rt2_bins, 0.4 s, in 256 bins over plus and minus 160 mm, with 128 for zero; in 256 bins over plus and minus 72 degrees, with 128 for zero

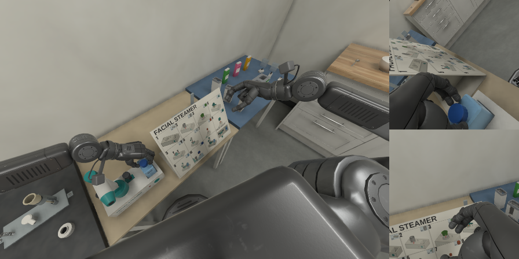R 343 -305 345, 12 70 -71, 98 -17 0, 44, tips 15 17 125, 24 76 126, 7 76 125, -10 40 66, -21 39 59. L 334 91 152, 0 0 -100, -1 100 0, 35, tips 17 -21 124, 25 -70 125, 7 -72 126, -10 -43 56, -22 -42 51. Base. Head -23 54. Camera 59 -30 690, 53 -23 -81, -39 -92 0

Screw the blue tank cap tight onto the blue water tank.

0 128 128 128 128 128 128 137 128 128 128 128 128 128 128 128 128 128 128 128 128 128 128 127 128 145 128 129 129 135 127 132 128 127 123 128 128 124 128 129 131 133 128 130 133 128 128 128 128 128
